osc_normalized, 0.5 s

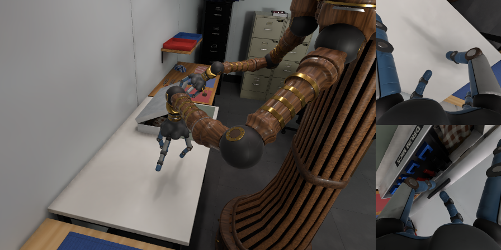R 676 -348 1019, 74 0 -67, 67 -1 74, 22, tips 0 -24 179, 146 0 158, 0 18 176, -146 0 158. L 582 224 975, 0 0 -100, -98 19 0, 59, tips 0 40 179, 144 0 160, 0 -39 179, -146 0 158. Base. Camera 384 1026 1640, 15 -84 -53, -98 -21 6

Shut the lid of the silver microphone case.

[-0.085, 0.000, -0.083, -0.010, -0.050, 0.006, 0.40, 0.000, 0.000, 0.000, 0.000, 0.000, 0.000, 0.000, 0.028, 0.004, 0.000, 0.000, 0.000, 0.000, 0.000, 0.000, 0.000, 0.000, 0.000, 0.39, 0.000, 0.000, 0.000, 0.000, 0.000, 0.000, 0.000, 0.000, 0.000, 0.000, 0.000, 0.000, 0.000, 0.000, 0.000]
